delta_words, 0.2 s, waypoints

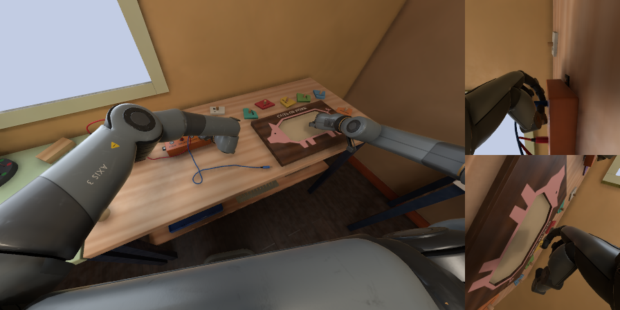R 430 483 559, 49 40 77, -87 28 41, 28, tips 17 16 108, 27 77 109, 6 44 75, -13 40 66. L -162 542 543, -82 53 21, -6 29 -95, 0, tips 15 -36 106, 25 -57 109, 6 -45 64, -14 -43 56. Base. Head -9 53. Camera 600, 0 80 60, 100 0 0

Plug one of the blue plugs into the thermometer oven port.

R right 0 tipaway 0 open 1t500500500i500500500m500499500r500500499 L right 1 up 4 away 2 tipaway 0t505486493i499516490m500500499r500500501 B500500500 E502499
